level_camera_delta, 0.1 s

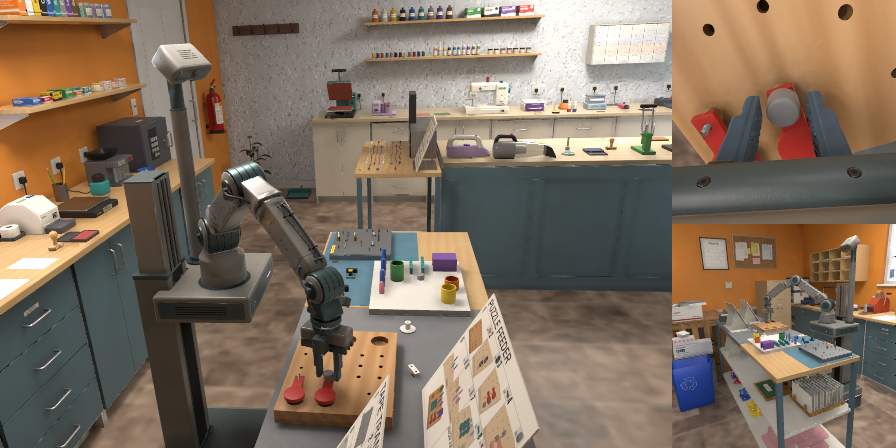R -48 740 1043, 0 100 0, 92 0 -40, 35. Base. Camera 814, -1 34 94, 100 4 0

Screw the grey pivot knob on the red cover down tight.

R500500500500535500483 B500500500
